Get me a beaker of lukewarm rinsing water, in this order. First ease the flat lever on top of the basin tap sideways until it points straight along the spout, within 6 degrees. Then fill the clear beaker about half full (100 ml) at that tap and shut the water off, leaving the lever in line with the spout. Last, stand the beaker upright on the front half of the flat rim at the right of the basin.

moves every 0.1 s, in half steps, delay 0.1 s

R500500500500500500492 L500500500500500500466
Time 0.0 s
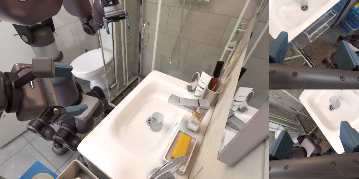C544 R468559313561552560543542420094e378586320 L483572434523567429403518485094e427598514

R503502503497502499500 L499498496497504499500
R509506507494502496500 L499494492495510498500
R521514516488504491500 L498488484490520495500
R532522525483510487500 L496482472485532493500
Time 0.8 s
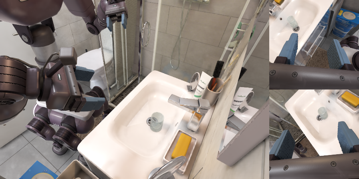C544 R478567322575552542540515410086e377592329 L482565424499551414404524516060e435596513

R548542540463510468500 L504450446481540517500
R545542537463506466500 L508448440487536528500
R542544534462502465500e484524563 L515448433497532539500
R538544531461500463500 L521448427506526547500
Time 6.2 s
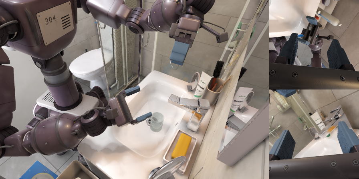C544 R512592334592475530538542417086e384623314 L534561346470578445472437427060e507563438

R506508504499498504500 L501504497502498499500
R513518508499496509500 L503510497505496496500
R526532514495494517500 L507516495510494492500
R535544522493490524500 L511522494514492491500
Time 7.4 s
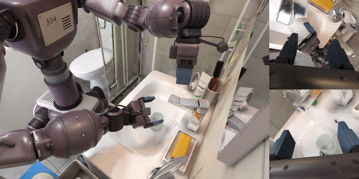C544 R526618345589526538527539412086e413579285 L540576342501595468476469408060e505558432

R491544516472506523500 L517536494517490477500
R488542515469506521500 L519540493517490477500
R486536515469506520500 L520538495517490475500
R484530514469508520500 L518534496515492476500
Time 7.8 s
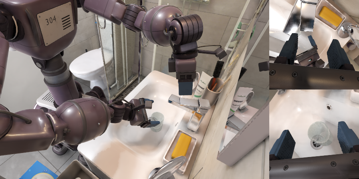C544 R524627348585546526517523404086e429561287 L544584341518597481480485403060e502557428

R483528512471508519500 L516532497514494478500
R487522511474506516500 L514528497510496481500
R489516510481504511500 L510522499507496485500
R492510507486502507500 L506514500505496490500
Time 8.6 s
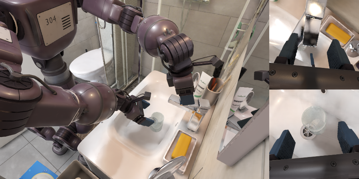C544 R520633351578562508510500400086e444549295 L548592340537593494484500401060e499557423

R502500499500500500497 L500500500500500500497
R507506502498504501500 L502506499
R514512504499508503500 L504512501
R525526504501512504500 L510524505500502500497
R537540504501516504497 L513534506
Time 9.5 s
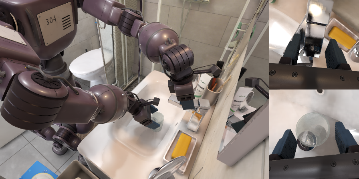C544 R529644352576565498497500400077e452557303 L551601341537593494483500401051e498561423

R511518500 L502512499500500500497
R504506499500500500497 L500506500
R500500500 L500500500500500500497
R498500501500500500497
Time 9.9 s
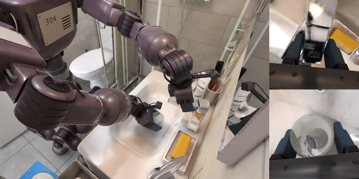C544 R532648352576565497496500400071e453561306 L551604341537593494483500401045e497562422

L500500500500500500497
R500500500500500500497
L500500500500500500497
R500500500500500500497 L500500500
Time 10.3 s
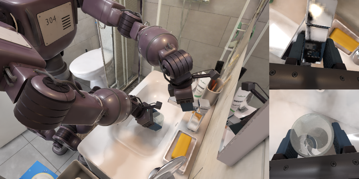C544 R531649352576565497496500400065e453561306 L551604341537593494483500401039e497562422

L500500500500500500497
R500500500500500500497
hold
R500500500500500500497
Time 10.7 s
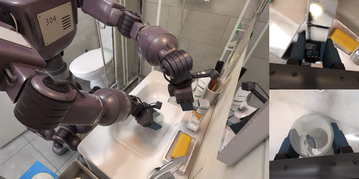C544 R531649352576565497496500400059e453561306 L551604341537593494484500401036e497562423

hold
hold
R502494499499502498500 L500500500500504500500
R502484499499504498500 L501500502500508500500
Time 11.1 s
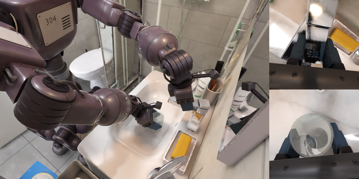C544 R531648352576565497496500400058e453561306 L551604341537593494483500401036e497562423

R502470499499510498500 L501502504500514500500
R503458501501516496500 L503502508500520500500
R505458507500522494500 L503502509500524500500
R507464508497526492500e519488517 L503502509500526500500
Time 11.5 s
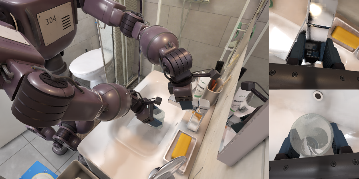C544 R532641352577562490487500401058e454558305 L552604343537592490473500404036e499564426

R511470513497528492500 L503502509500526500500
R514470514497530492500 L503502509500526500500
R513474512497528492500 L505502507500524500500e509514520
R514478510498524494500 L505502507500524500500
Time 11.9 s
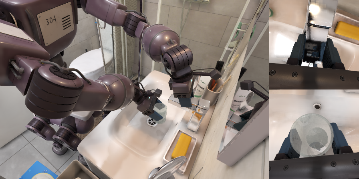C544 R534635355577558472466500406058e458557310 L552604345534592483456500410036e503566432

R523484500498518494500 L504502505500520500500
R534490488498510494500 L503502503501514502500
R533496484499504496500 L500502500501508502500
R527498486
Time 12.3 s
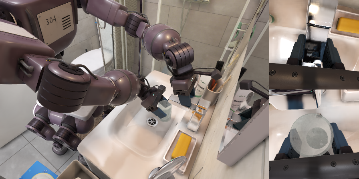C544 R540632354575554463456500410058e461558315 L553604346532592479445500416036e505567435

R516500492 L499502498
L499502498500502500500
R500500500
hold
L499502498500502500494
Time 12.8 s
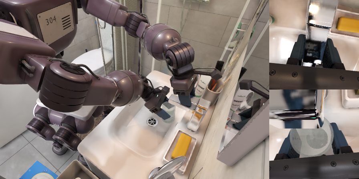C544 R543632353575554463456500410058e462559315 L553604347532592479445500417036e505567436

L499498498501502504500
L499490498505500507500
L499484498508500512500
L497482499510500516500
L499482498508500512500
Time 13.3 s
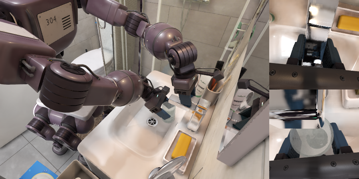C544 R543632353575554463456500410058e462559315 L553603347527595482444500417036e504565433

L499486498505500507500
L499488498503500503500
hold
hold
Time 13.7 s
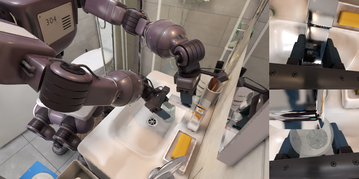C544 R543632353575554463456500410058e462559315 L553602347519597487444500417036e502561428

hold
hold
hold
hold
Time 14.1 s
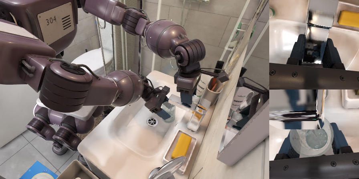C544 R543632353575554463456500410058e462559315 L553602347519597487444500417036e502561428

hold
hold
hold
hold
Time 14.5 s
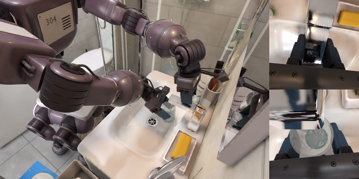C544 R543632353575554463456500410058e462559315 L553602347519597487444500417036e502561428

hold
hold
hold
hold
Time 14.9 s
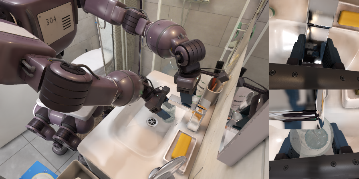C544 R543632353575554463456500410058e462559315 L553602347519597487444500417036e502561428

hold
hold
hold
hold
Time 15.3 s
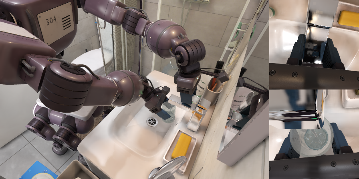C544 R543632353575554463456500410058e462559315 L553602347519597487444500417036e502561428

hold
hold
hold
hold
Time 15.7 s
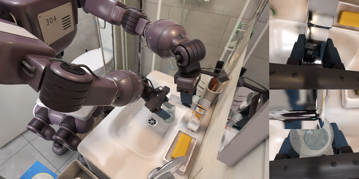C544 R543632353575554463456500410058e462559315 L553602347519597487444500417036e502561428

hold
hold
hold
hold
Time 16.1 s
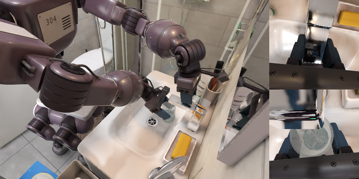C544 R543632353575554463456500410058e462559315 L553602347519597487444500417036e502561428

hold
hold
hold
hold
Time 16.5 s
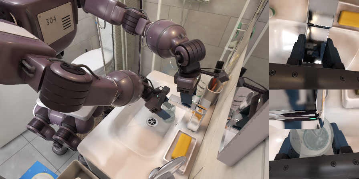C544 R543632353575554463456500410058e462559315 L553602347519597487444500417036e502561428

hold
hold
hold
hold
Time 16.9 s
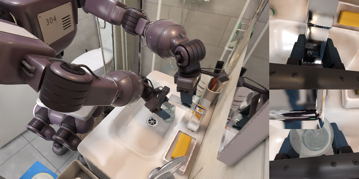C544 R543632353575554463456500410058e462559315 L553602347519597487444500417036e502561428

hold
hold
hold
hold
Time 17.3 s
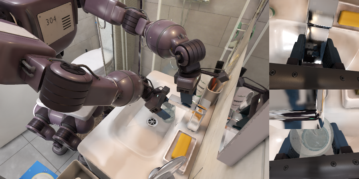C544 R543632353575554463456500410058e462559315 L553602347519597487444500417036e502561428

hold
hold
L499494498497502497500
L501506497492502490500
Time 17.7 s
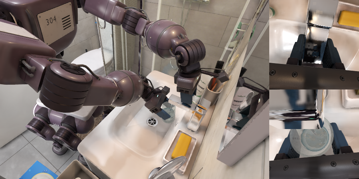C544 R543632353575554463456500410058e462559315 L553602347519597487445500417036e502561428

L501520497486500479500
L501526497483500476500
L501526496487502481500
L499520496493502492500
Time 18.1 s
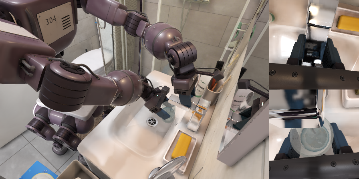C544 R542632353575554463456500410058e462559315 L553604347531593480445500417036e505567435

L499520496
hold
hold
R492496496 L499514498500502500524
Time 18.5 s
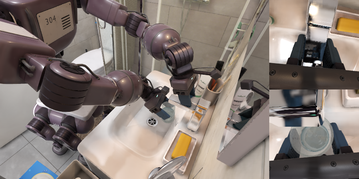C544 R542632353575554463456500410058e462559316 L553604347533592478445500417036e505568436

R480494492501502502500 L499508498503502503500
R461494486501502504500 L499506498
R445492483502500506500
R429488474504504505500
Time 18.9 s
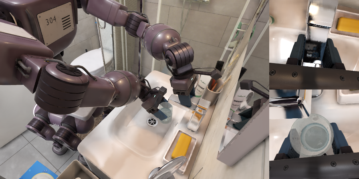C544 R538632352574556462455500411058e460558312 L553605346532592478444500417043e505568436

R421480462504510505500
R417474446505518507500e455468450
R419470433505526507500e453464451 L500500500
R421466426502530506500 L498490501
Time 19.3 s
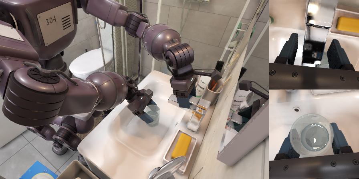C544 R521628344569560459449501414058e451553302 L553605346531592479444500417060e505567436

R418466425502532506500 L497476503
R418468423503532503500 L495458504500500500503
R419474420503530503500 L489448506500498500509
R422484417501528504500 L486438509
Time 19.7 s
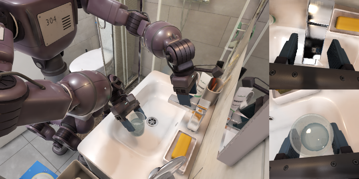C544 R504621328556563447431501428058e439546291 L553600347531592479444500417060e506565437

R425492418501528502500e432478464 L485432512500500500521
R432500428500524500500e439482473 L481432513
R445506439500518500500 L481438513501500502515
R461516456499512503500 L484452510e505486507
